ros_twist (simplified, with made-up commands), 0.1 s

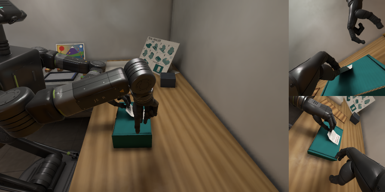R 641 -245 166, -6 -23 -97, 25 94 -24, 59, tips 15 10 124, 24 84 125, 6 84 125, -10 40 66, -21 39 59. L 574 -73 129, 67 2 -75, -74 -9 -66, 0, tips 12 -43 123, 20 -52 124, 5 -55 124, -10 -43 56, -22 -41 51. Base. Camera 649 -673 539, 1 86 -51, 100 -2 -1

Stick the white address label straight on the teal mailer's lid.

right_twist: {linear: {x: 0.000, y: 0.000, z: 0.000}, angular: {x: 0.00, y: 0.00, z: 0.00}}
right_gripper: {position: 0.060}
right_thumb: {thumb_x: 0.000, thumb_y: 0.000, thumb_z: 0.000}
right_index: {index_x: 0.000, index_y: 0.000, index_z: 0.000}
right_middle: {middle_x: 0.000, middle_y: 0.000, middle_z: 0.000}
right_ring: {ring_x: 0.000, ring_y: 0.000, ring_z: 0.000}
right_little: {little_x: 0.000, little_y: 0.000, little_z: 0.000}
left_twist: {linear: {x: -0.016, y: -0.027, z: -0.004}, angular: {x: -0.04, y: 0.00, z: 0.06}}
left_gripper: {position: 0.000}
left_thumb: {thumb_x: 0.000, thumb_y: 0.000, thumb_z: 0.000}
left_index: {index_x: 0.000, index_y: 0.000, index_z: 0.000}
left_middle: {middle_x: 0.000, middle_y: 0.000, middle_z: 0.000}
left_ring: {ring_x: 0.000, ring_y: 0.000, ring_z: 0.000}
left_little: {little_x: 0.000, little_y: 0.000, little_z: 0.000}
cmd_vel: {linear: {x: 0.000, y: 0.000}, angular: {z: 0.00}}
